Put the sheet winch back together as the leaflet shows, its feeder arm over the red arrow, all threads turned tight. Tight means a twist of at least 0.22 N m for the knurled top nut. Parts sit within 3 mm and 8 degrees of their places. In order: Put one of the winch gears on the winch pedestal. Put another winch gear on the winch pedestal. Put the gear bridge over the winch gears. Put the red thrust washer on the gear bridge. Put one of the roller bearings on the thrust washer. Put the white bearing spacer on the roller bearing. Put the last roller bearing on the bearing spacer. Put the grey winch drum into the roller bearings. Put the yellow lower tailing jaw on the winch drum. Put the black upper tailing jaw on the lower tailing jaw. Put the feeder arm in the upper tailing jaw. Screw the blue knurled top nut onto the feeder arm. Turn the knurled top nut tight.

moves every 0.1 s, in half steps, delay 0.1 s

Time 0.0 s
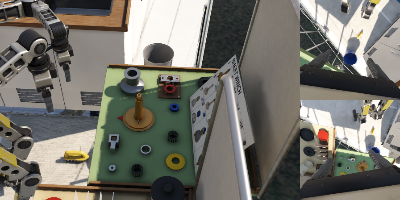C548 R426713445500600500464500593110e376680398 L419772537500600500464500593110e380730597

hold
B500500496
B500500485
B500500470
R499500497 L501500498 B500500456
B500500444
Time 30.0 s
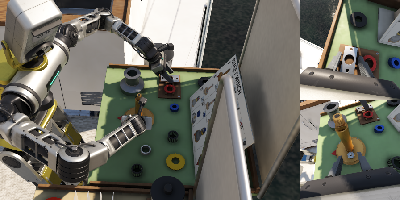C548 R499780478504571571600500494045e454716386 L537789547558581497494500400051e455748601

hold
L500502500
hold
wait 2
L500498500500500500460
L500500500500500500460
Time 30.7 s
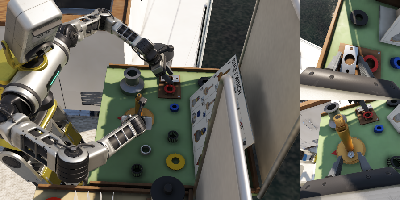C548 R498780477504571571600500494045e454716386 L537790547558581497494500400051e455749601

L500500500500500500460
L500500500500500500490
R501500492498500499514 L500496500500500500490
R501498479498502499500 L500490500500500500490
R502498456496506499500e479486477 L498478495501502498500
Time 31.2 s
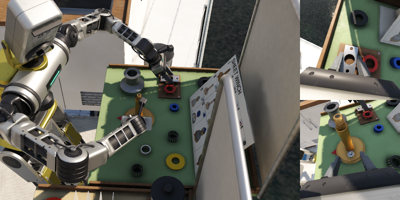C548 R499780477504571570600500494060e454716385 L537790547558581497494500400041e455749601

R501498430494510500500e466478466 L492468486501508498500
R501496413491514501500 L487462478500518500500
R500496404491516501500 L482460468500526500500
R501498400491516501500 L477462457498532499500
R499498399490514503500 L474462454498534499500
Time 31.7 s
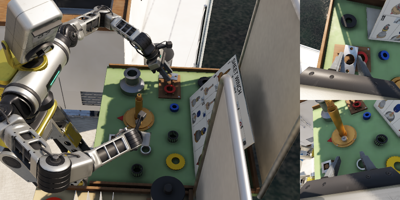C548 R499779458511575565599499484059e444711376 L534782543558581490482501402041e455745602

R500498404490514503500 L474462454500534500500
R500498408490514503500 L474464454500534500500
R500498421493512502500e463492480 L474464454500536500500
R501498445495508502500 L474462456500536500500
R500500470497504501500 L474462456500534500500
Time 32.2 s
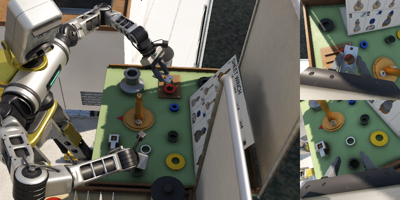C548 R499778432518580557596500471059e430710367 L527772530552581472451500413041e456743602

R500500489 L474464456499534502500
L474464456499534502500
L473464458500534500500
L472464455500536500500
R500500500 L472462455500536500500
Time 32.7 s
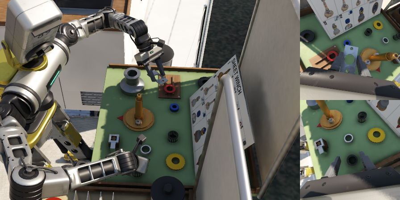C548 R499778428518581556595500469059e428710366 L519761517538581455424500435041e462745598

L473462458500534500500
L473464458500534500500
L471466457500534500500
L471470457498534499500
L470478455498534499500
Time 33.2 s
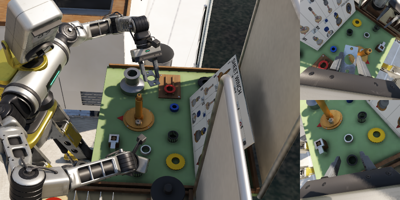C548 R499778428518581556595500469059e428710366 L512752506523581446408500461041e472747590

L468492454499534502500
L467502451500534500500
L467510451500534500500
L469514457500530500500
L475516465500524500500
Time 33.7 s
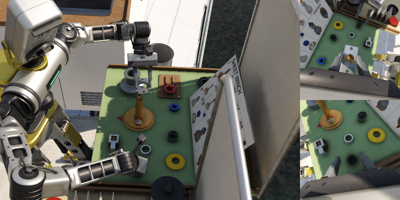C548 R499778428518581556595500469059e428710366 L503750493505581442400500492041e480749580

L483514477500516500500
L493512489500508500500
L499508497
hold
hold
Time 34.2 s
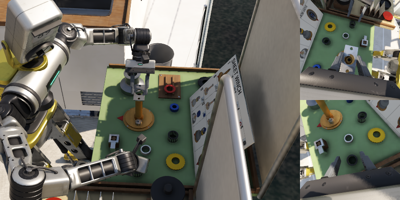C548 R499778428518581556595500469059e428710366 L499754488497581442400500506041e482752575

hold
L499504502
L499508502
L500514500
L500522500
L500530500
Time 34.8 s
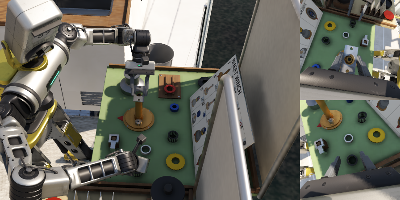C548 R499778428518581556595500469059e428710366 L499756488497581442400500505041e481753576

L500536500
L500540500
L500546500
L500556500
L499560502
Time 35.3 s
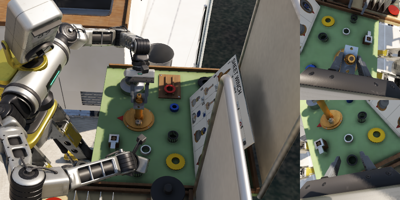C548 R499778428518581556595500469059e428710366 L499768488497581442400500506041e477757579

L499560502
L500556500
L500546500
L500534500
L500528500
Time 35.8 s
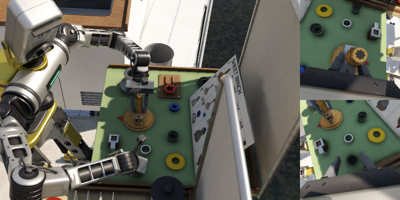C548 R499778428518581556595500469059e428710366 L499782488497581442400500506041e472762581

L500522500
L500516500
L500510500
hold
hold
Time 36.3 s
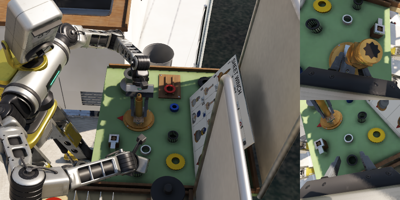C548 R499778428518581556595500469059e428710366 L499787488497581442400500505041e470764582

L500500500499500502510
hold
hold
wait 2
L500492506
L500480513
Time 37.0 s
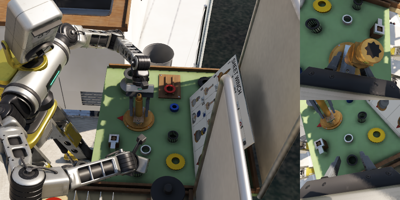C548 R499778428518581556595500469059e428710366 L499787488496581441400500505051e470764582

L501462522
L502450529
L509448538500502500500
L516454542498504499515
L534472553496508500500
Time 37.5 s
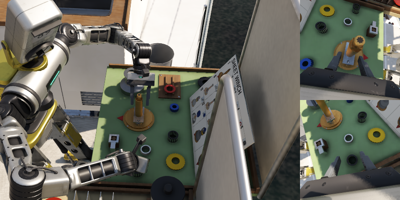C548 R499778428518581556595500469059e428710366 L501776496496581441400500506052e470758586

L552490562493512502500
L567506568491514501500
L574514570491514501500
L576516571491516501500
L576516571491516501500
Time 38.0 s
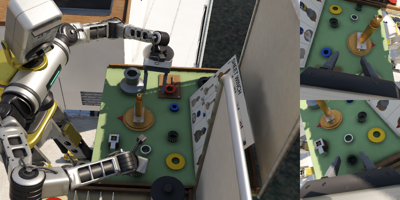C548 R499778428518581556595500469059e428710366 L517775514488576436402500518066e468754591

L572516570491514501500
L566516563493514502500
L551512547496512500500
L534508530497506501500
L516504514500502500500
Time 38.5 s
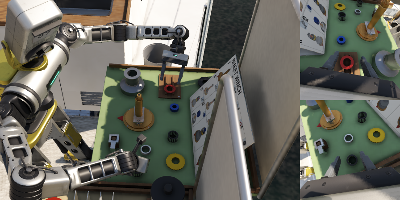C548 R499778428518581556595500469059e428710366 L533778530479571433405500530066e475753583

hold
hold
L500502500500500500500
hold
hold
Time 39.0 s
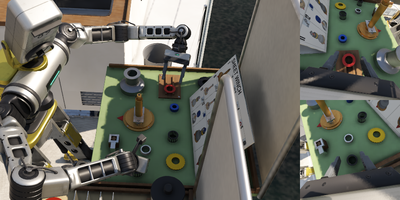C548 R499778428518581556595500469059e428710366 L535779531478571433405500531066e477753582

L497508497
L496520494
L494534493
L496542494
L497538497
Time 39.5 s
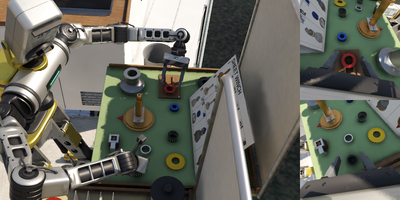C548 R499778428518581556595500469059e428710366 L534783530478571433405500531066e476755582

L498530499
L500520500
L500512500
hold
hold
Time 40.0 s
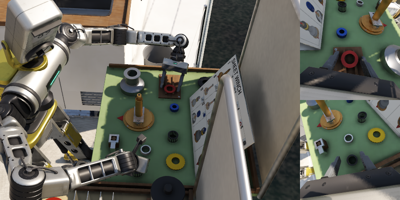C548 R499778428518581556595500469059e428710366 L533790529478571432405500531066e475757582

hold
L500500500500500500460
L500500500500500500460
L500500500500500500460
L500500500500500500490
L500496500500500500490
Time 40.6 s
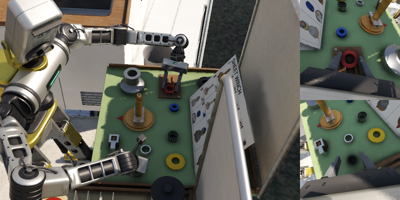C548 R499778428518581556595500469059e428710366 L533790529478571433405500531049e475757582

L500488500500500500490
L494474493
L485458482
L475444469
L463434456
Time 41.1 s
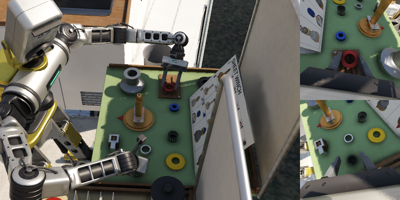C548 R499778428518581556595500469059e428710366 L532786528478571433405500531049e474756583

L454430446
L451428443
L451428441
L451428441500502500500e513496488
L450428441
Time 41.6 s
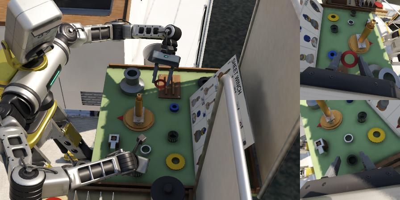C548 R499778428518581556595500469059e428710366 L521768515479571433405500530049e474753585

L450430441
L448446438
L445468435
L446492437
L455510449
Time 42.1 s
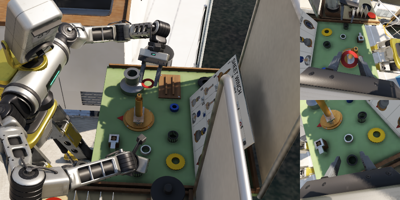C548 R499778428518581556595500469059e428710366 L507751499478571433405500531049e479751580

L470518465
L487516482
L496510494
hold
L500502500
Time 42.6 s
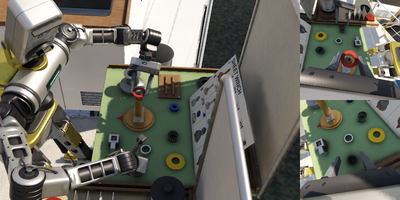C548 R499778428518581556595500469059e428710366 L499754488478571433405500531049e480754577

hold
hold
L502502501
L502508501
L499516502
L499524502
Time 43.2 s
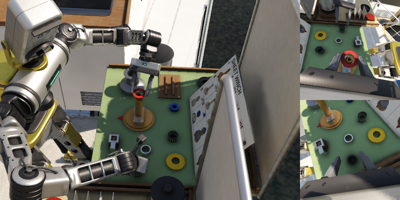C548 R499778428518581556595500469059e428710366 L499755489478571433405500531049e479755577

L500530500
L500536500
L500542500
L500548500
L500556500
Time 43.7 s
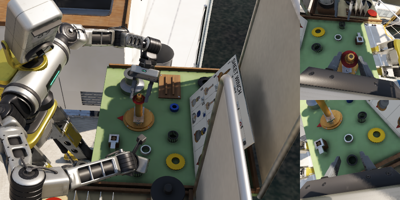C548 R499778428518581556595500469059e428710366 L499764489478571433405500531049e476758579

L500562500
L502564501
L500560500
L499550502
L500538500
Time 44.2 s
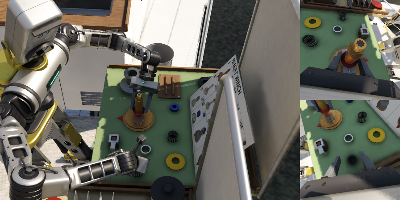C548 R499778428518581556595500469059e428710366 L499781489478571433405500531049e471763581

L500524500
L500514500
hold
hold
hold
L500500500500500500517
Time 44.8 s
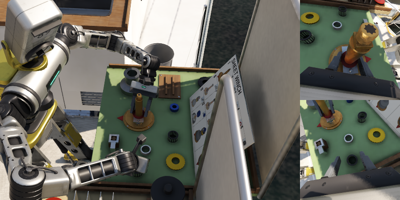C548 R499778428518581556595500469059e428710366 L499786489478571433405500531049e469765581

hold
hold
hold
R500506500 L501496503
R500518500500502500500 L502490507
R500534500 L505480515
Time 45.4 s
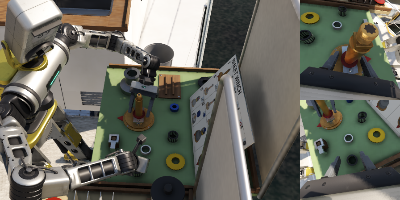C548 R499778428518581556595500469059e428710366 L499786489478571433405500531066e469765582

R500548500 L507468522
R502550501 L509460527
R500542500 L510460529
R500528500 L508466524
R500516500 L506474517
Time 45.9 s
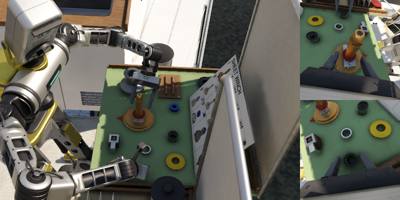C548 R499790428519581556595500468059e431715366 L501777495478571433405500531066e469760585

R500508500 L505486510
hold
hold
hold
R500500500500500500460
R500500500500500500460
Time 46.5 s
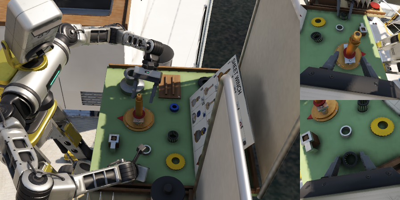C548 R499792428519581556595500468059e432716366 L502774497478571433405500531066e469759586

R500500500500500500460
R500500500500500500490
R500496500500500500490 L497496507500500500526
R500488500500500500490 L492492521
R501474509 L488486545
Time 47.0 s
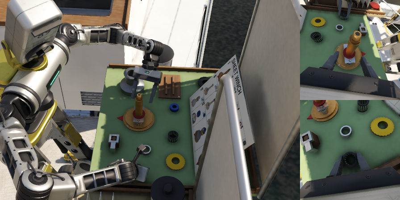C548 R499792428519581556595500468041e431716366 L502774498478571433405500531066e469758587

R501460522 L480478570
R501446543e512460515 L477474590
R501438560 L474472597
R502440565 L476474587
R501452556 L479478567
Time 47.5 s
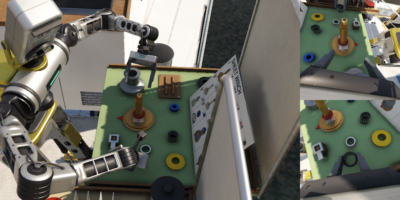C548 R499780437519581556595500468041e433708369 L496768517478571433405500531092e456746601

R500460545 L483484551
R499462542 L487486546499502502500e465362515
R501452554 L490486543e472386500
R502440569 L492486538500498500500e474426497
R502432580 L495492526e482460497
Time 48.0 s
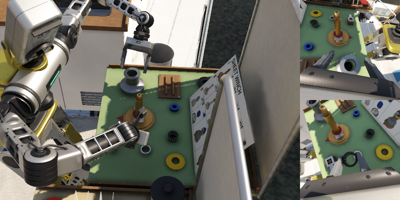C548 R499768451519581556595500468041e438699375 L492763532477570433405500532092e445714608

R502432582
R502436580
R502442580500500500500
R500462585
R501486590e530472573
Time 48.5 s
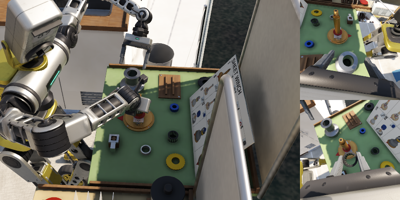C548 R500752471519581556595500468041e444687389 L492762535478571433405500531092e442709608

R502506580
R502518563
R501518537
R501514515
R500506504
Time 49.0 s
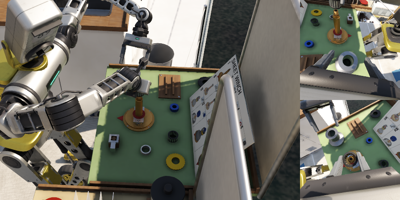C548 R500751492519581555595500468041e451683405 L491762535478571433405500531092e442709608

hold
hold
R500502500
R501506498
R501516498
R500524500
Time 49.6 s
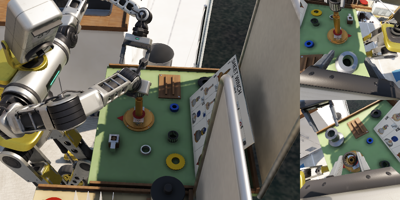C548 R500753492519581556595500468041e452684405 L491762535478571433405500531092e442709608

R500530500
R500534500
R500540500
R498548499
R500554500
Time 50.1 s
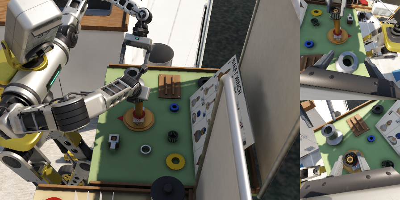C548 R500761492519581556595500468041e454687406 L491762535478571433405500531092e442709608

R500560500
R500560500
R501558498
R501548498
R500534500500500500500
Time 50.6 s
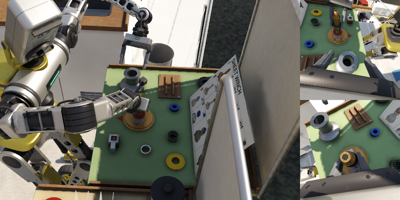C548 R500777492519581556595500469041e459693409 L491762535478571433405500531092e442709608

R500522500
R500512500
hold
hold
hold
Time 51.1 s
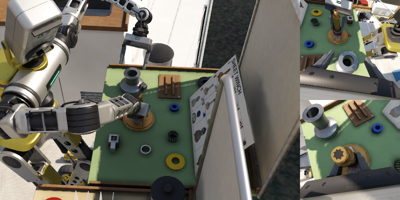C548 R500783492519581556595500469041e461696410 L491762535478571433405500531092e442709608

hold
R500502500499500502518
hold
R500500500500500500500
hold
R499494497
